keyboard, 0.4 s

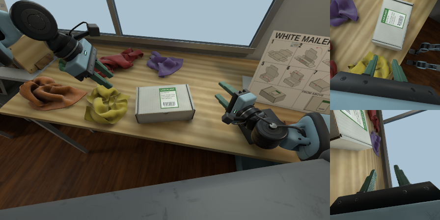R 213 361 350, -35 14 93, -5 -99 13, 50. L -196 303 346, 41 90 14, 15 8 -99, 40. Base. Camera 1283, 0 81 58, 100 0 0

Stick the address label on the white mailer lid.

esc
